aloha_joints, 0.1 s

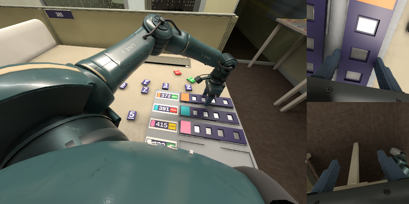R joints 94 45 -96 76 -87 88 -91, 551 -296 110, 0 -1 -100, -85 -53 0, 72. L joints 98 14 -121 65 -70 68 166, 568 108 26, 0 0 -100, 85 53 0, 63. Torso joints 286. Base. Head 42 49. Camera 87 52 460, 48 44 -76, 67 -74 0
[1.704, 0.249, -2.113, 1.129, -1.219, 1.178, 2.902, 0.57, 1.649, 0.783, -1.674, 1.333, -1.513, 1.536, -1.582, 0.65, 0.286, 0.000, 0.000, 0.000, 0.736, 0.864]

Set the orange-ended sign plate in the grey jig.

[1.697, 0.242, -2.113, 1.113, -1.217, 1.183, 2.894, 0.48, 1.649, 0.783, -1.674, 1.334, -1.513, 1.535, -1.582, 0.65, 0.286, 0.000, 0.000, 0.000, 0.734, 0.863]
